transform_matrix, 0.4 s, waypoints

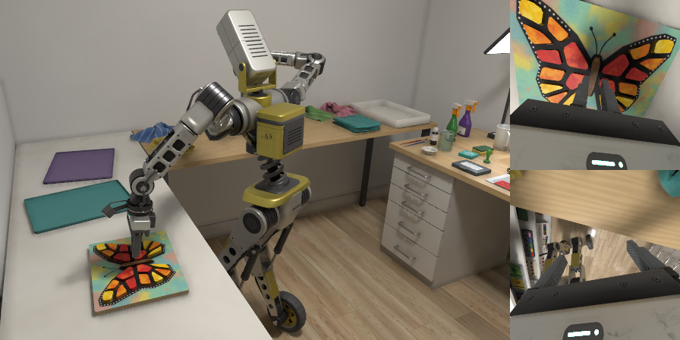R 320 -338 257, 0 0 -100, 0 -100 0, 110. L -1 631 64, 9 14 -99, 85 -53 0, 22. Base. Camera -871 1253 750, 54 -74 -39, -80 -60 1
right matrix: 1.000 -0.002 0.001 0.320 -0.002 -1.000 0.000 -0.338 0.001 0.000 -1.000 0.257; gripper: 0.110
left matrix: 0.520 0.849 0.092 -0.001 0.837 -0.528 0.143 0.631 0.170 0.003 -0.986 0.064; gripper: 0.022
base: 0.000 0.000 0.000

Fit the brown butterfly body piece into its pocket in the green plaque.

right matrix: 1.000 -0.002 0.000 0.320 -0.002 -1.000 0.000 -0.338 0.000 0.000 -1.000 0.257
left matrix: 0.615 0.783 0.088 0.048 0.776 -0.622 0.106 0.597 0.138 0.003 -0.990 0.106; gripper: 0.057
